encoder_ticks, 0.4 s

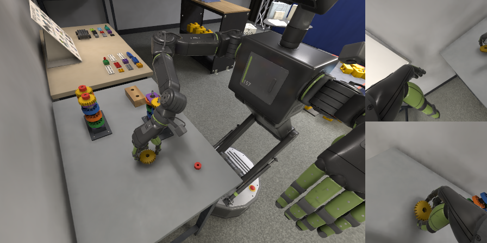R joints 93 20 -101 93 -126 72 -89, 561 -26 39, 1 7 -100, 99 -14 0, 34, tips 15 13 125, 15 80 126, 6 44 66, -9 40 59, -20 38 54. L joints 117 71 -74 112 90 -97 40, 418 327 309, 0 0 -100, -100 0 0, 96, tips 15 12 123, 21 -106 124, 4 -106 125, -13 -107 122, -28 -104 102. Torso joints 337. Base. Camera 669 310 565, -42 -57 -71, -84 53 7
3104,2279,897,3106,618,2871,1036,34,15,13,125,15,80,126,6,44,66,-9,40,59,-20,38,54,3383,2855,1201,3319,3068,943,2507,96,15,12,123,21,-106,124,4,-106,125,-13,-107,122,-28,-104,102,337,0,0,2048

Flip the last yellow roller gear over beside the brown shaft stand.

3202,2362,947,3205,709,2989,1061,19,15,21,124,15,73,124,6,44,66,-10,40,59,-20,39,54,3383,2856,1201,3319,3067,943,2507,96,15,12,123,21,-106,124,4,-106,125,-13,-107,122,-28,-104,102,337,0,0,2048
